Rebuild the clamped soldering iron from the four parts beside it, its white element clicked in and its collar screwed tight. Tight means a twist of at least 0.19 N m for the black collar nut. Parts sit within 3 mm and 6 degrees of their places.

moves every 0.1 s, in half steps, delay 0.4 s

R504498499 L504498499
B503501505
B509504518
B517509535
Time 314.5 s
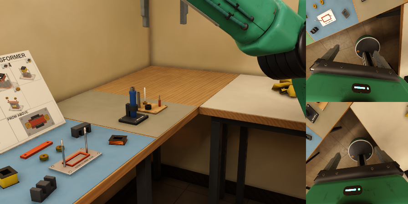C519 R574531542501600500587499550110e662488569 L510524487500600500587500549110e493474395

B524513550
B530516560
B532517565
B531516565
B528515559
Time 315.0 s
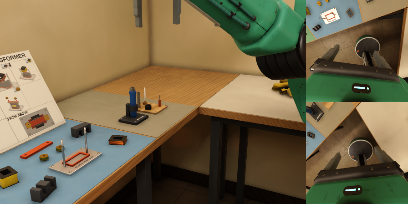C519 R559531540500600500582500558110e643489575 L500524479499600500582500557110e491474386

B523512548
B515508532
B506503515
hold
hold
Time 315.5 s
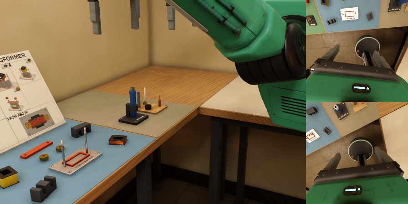C519 R520531529501600501567499575110e597488581 L476524456500600500567500574110e490475363

hold
hold
hold
hold
hold
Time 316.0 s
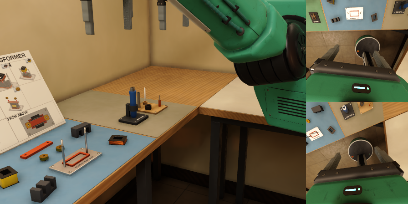C519 R518531527501600500565499576110e592488581 L476523453499600500565500576110e491474361

R497510519500498500460
R486524540500496500460
R474538564500494500460
R468548577500492500460
R466554584500492500460
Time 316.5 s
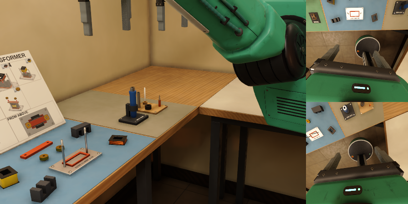C519 R517532528501600501564499577104e591489582 L475524453500600500565500576110e490474361

R467558586501492502471e500542517
R466560584501490502500e496538512
R466562584501490502500e491542510
R466564582501492502500e488542507
R468566582501492502500
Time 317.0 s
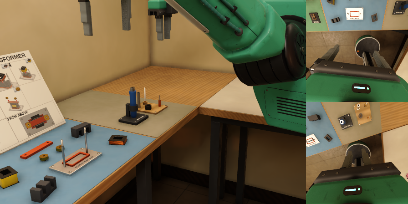C519 R507546548501600500559499581020e591500587 L475524453500600500565500576110e490474361

R469568579501490502500
R469572574501490502500
R471578569503490501500
R473582562503492501500
R479584551501492502500
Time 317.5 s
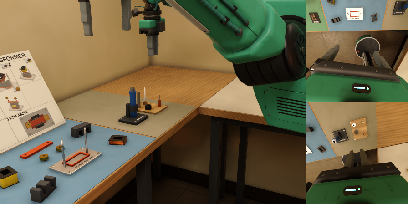C519 R498564570501600500551500586020e589511589 L475524453500600500565500576110e490475361

R487584537501492502500
R494568522
R497546510500496500500
R501522502
R502506499
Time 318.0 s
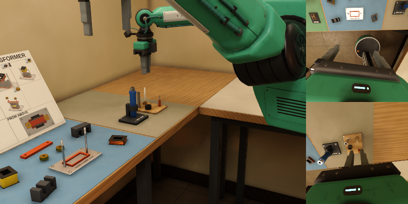C519 R491586586501600500544500590020e584524588 L475524453500600500565500576110e490475361

hold
hold
hold
hold
R504496499
R506496500
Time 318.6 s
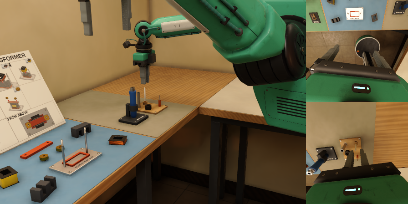C519 R490593587501600500542500591020e583528587 L475524453500600500565500576110e490475361

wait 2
R502498499
hold
R500510496
R499530492501502502500
R496552491
R499564496
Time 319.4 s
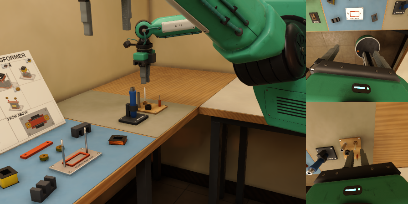C519 R490593587501600500542500591020e583528587 L475524453500600500565500576110e490475361

R502564499
R504556500
R504538499
hold
R502500499
